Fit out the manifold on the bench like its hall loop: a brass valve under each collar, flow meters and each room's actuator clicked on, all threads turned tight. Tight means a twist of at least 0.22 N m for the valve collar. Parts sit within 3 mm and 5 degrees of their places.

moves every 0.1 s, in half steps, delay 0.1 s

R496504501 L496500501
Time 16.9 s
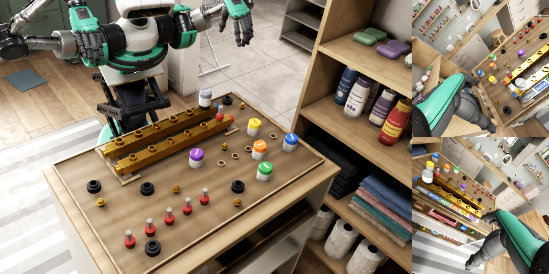C541 R421651517499600499552500415096t515488623i521606624m504606625r487607622l472604602e338660536 L531643541501600500448500585096t515512623i521394624m504394625r487393622l472396602e540641627

R493492503e538474476 L495490503e518526494
R493476505498500500500e552472460 L493472505498500498500e521536468
R495460505e564466450 L493458505e518536453
R496460501e560460460 L495458503e511530451
R495474497e549460472 L498472498e503532458
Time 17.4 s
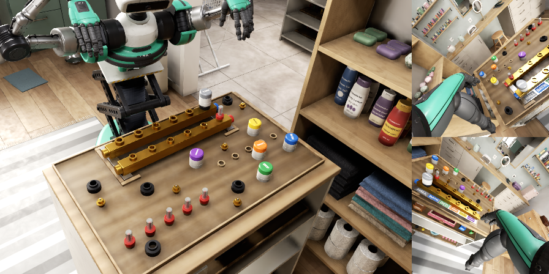C541 R420644518499600498552499415096t515488623i521606624m504606625r487607622l472604602e341659532 L531636541501600499448502585096t515512623i521394624m504394625r487393622l472396602e542644620

R497494493502500500500 L499496494504500501500e504536472
R500506492 L500508492
L499508496502500500500
hold
R493500503500500500500
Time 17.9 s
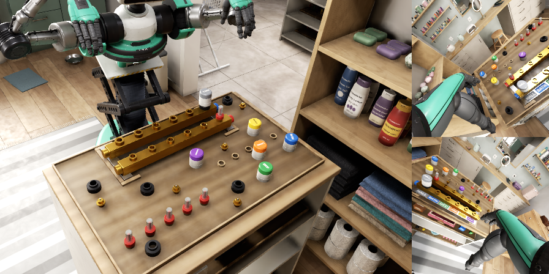C541 R421643516499600499552500415096t515488623i521606624m504606625r487607622l472604602e342656531 L531635540501600500448500585096t515512623i521394624m504394625r487393622l472396602e540648612

hold
B501499500
B504497501
B509492503
B515488504
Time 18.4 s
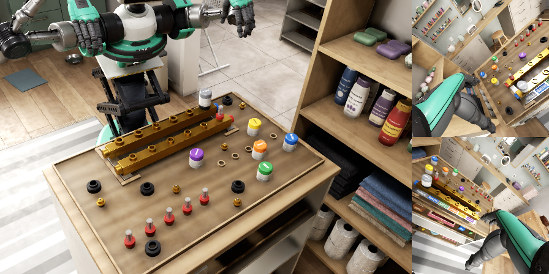C541 R421642516499600499552500415096t515488623i521606624m504606625r487607622l472604602e343656530 L531635540501600500448500585096t515512623i521394624m504394625r487393622l472396602e540648611

B521483505
B526480506
B530476508
B533473509
B536471510
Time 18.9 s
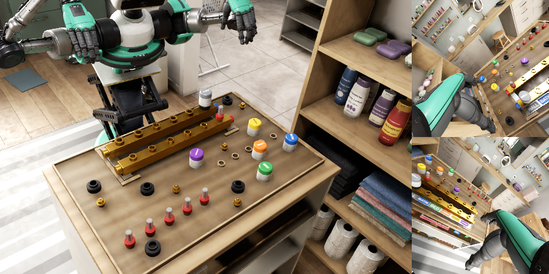C541 R421642501499600499554500416096t515488623i521606624m504606625r487607622l472604602e343656515 L531635527501600500446500584096t515512623i521394624m504394625r487393622l472396602e539648600

B538469510
B540469510
B540468511
B540469511
B538467509
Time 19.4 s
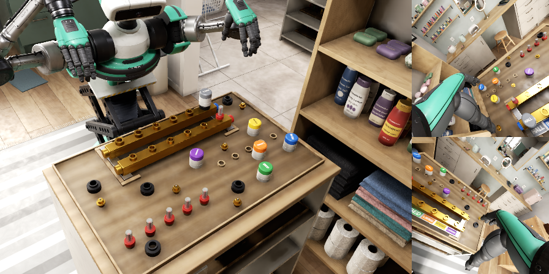C541 R423643476499600500558500418096t515488623i521606624m504606625r487607622l472604602e345656488 L532634507501600500442500582096t515512623i521394624m504394625r487393622l472396602e538648581

B536466506
B533470507
R518504500 B530477509
B526482509
B521486507
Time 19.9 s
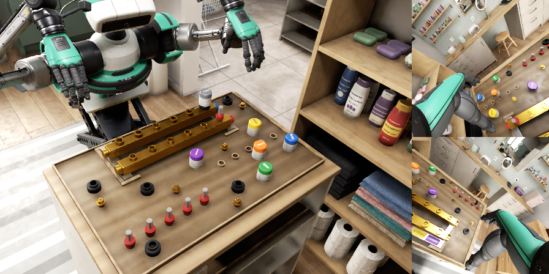C541 R425643453499600500560500420096t515488623i521606624m504606625r487607622l472604602e350654461 L533635487501600501440500580096t515512623i521394624m504394625r487393622l472396602e537650563

B515489504
B509493502
hold
hold
hold
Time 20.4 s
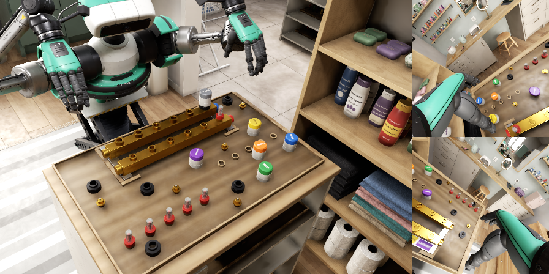C541 R426643447499600500561500420096t515488623i521606624m504606625r487607622l472604602e352654452 L533635481501600501440500580096t515512623i521394624m504394625r487393622l472396602e537650556

hold
hold
hold
hold
hold
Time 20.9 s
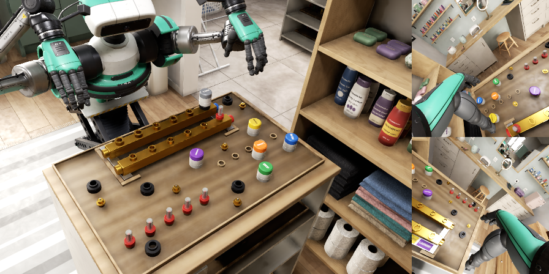C541 R426642447499600499561500420096t515488623i521606624m504606625r487607622l472604602e352654452 L533635482501600500440500580096t515512623i521394624m504394625r487393622l472396602e538650556

hold
Lr500502500
Li501500500m501500500r500520501l501508504
Li502500500r501551487l503537506
Li502500500m502500500r502562457l507561486
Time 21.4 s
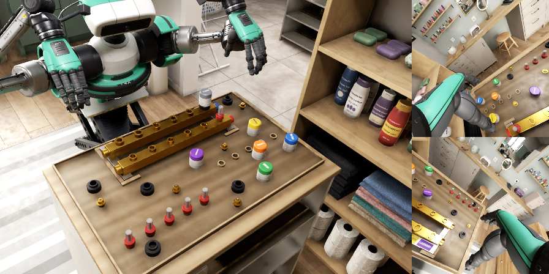C541 R426642447499600499561500420096t515488623i521606624m504606625r487607622l472604602e352654452 L533635482501600500440500580096t515512623i522395624m504394625r488407623l472401605e538650556

Lr502541448l506553460
Lr502515463l505526456
Ll501504474
Lr500500498
Lr500500498
